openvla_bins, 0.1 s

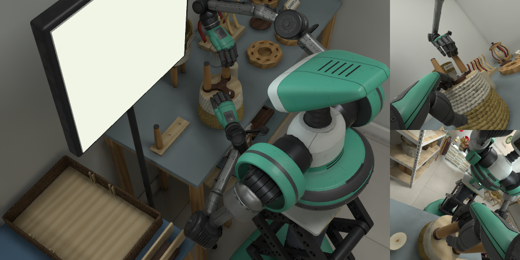R 116 -266 1811, 5 63 78, 66 57 -49, 37, tips 15 21 125, 21 72 125, 4 72 125, -12 73 122, -28 75 110. L 113 -85 1836, -15 -17 97, 27 94 21, 78, tips 15 0 124, 21 -94 126, 4 -94 125, -12 -94 121, -28 -95 107. Base. Camera 1506, -4 -62 -78

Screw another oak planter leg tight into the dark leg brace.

128 128 128 128 128 128 48 128 132 128 128 123 128 128 124 128 128 123 128 128 124 128 128 128 128 128 128 128 168 128 128 128 128 128 128 128 128 128 128 128 128 128 128 128 128 128 128
